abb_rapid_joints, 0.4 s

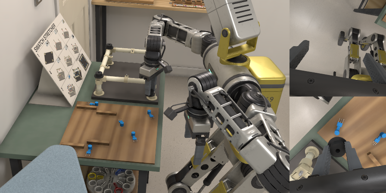R joints 87 58 -79 137 -85 97 -61, 296 -187 122, 1 0 -100, 63 77 0, 29. L joints 103 85 -68 139 119 -111 60, 239 295 223, 0 0 -100, 0 -100 0, 110. Torso joints 345. Base. Camera 508 1121 920, -12 -84 -53, -99 11 5
T_ROB_R: MoveAbsJ [87.3,58.1,-79.1,137.4,-84.9,96.7,-61.1], vmax, fine, tool0;
T_ROB_R: g_MoveTo 28.6;
T_ROB_L: MoveAbsJ [103.5,84.7,-67.8,139.1,119.3,-111.4,60.4], vmax, fine, tool0;
T_ROB_L: g_MoveTo 110.0;
Set_torso [345.2];
Set_base [0.0,0.0,0.0];

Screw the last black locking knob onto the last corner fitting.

T_ROB_R: MoveAbsJ [87.0,72.8,-73.4,137.0,-80.2,100.0,-116.5], vmax, fine, tool0;
T_ROB_R: g_MoveTo 0.0;
T_ROB_L: MoveAbsJ [103.4,84.8,-67.8,139.2,119.2,-111.3,60.4], vmax, fine, tool0;
Set_torso [346.7];
